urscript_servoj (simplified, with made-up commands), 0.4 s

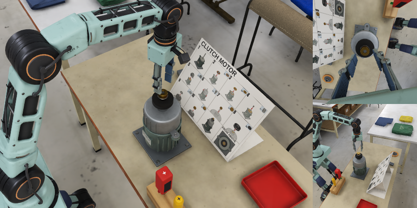R joints -16 21 -13 79 5 80 70, 537 61 356, -1 1 -100, -92 -39 0, 51. Torso joints 306. Base. Camera 141 -516 1130, 33 52 -79, 84 -54 0
servoj([-0.2789, 0.3743, -0.2247, 1.3827, 0.0902, 1.3989, 1.2197])
rq_move(161)
set_torso([0.306])
set_base([0.000, 0.000, 0.0000])

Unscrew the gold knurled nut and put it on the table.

servoj([-0.2778, 0.3893, -0.2222, 1.4512, 0.0942, 1.3159, 1.2131])
